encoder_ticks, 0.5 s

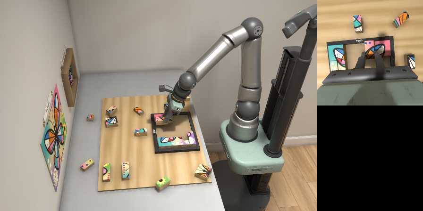R joints 98 16 113 132 -36 35 39, 446 31 72, 41 0 -91, -1 -100 0, 26. Torso joints 307. Base. Camera 597 1153 1066, -8 -77 -63, -100 10 1
3166,2229,3330,3547,1636,2446,2490,26,307,0,0,2048

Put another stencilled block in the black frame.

3165,2230,3324,3556,1631,2436,2488,20,308,0,0,2048
